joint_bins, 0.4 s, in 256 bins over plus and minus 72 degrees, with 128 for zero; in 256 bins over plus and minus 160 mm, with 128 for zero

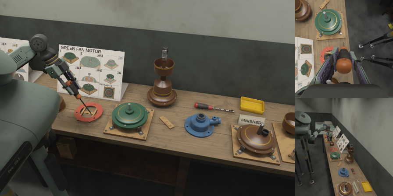R joints -78 95 54 123 46 96 -143, 531 -2 259, -4 -45 -89, -100 9 0, 31. Torso joints 594. Base. Camera -224 -529 934, 74 16 -65, 22 -98 1

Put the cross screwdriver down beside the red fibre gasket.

116 113 143 137 142 125 141 45 128 128 128 128
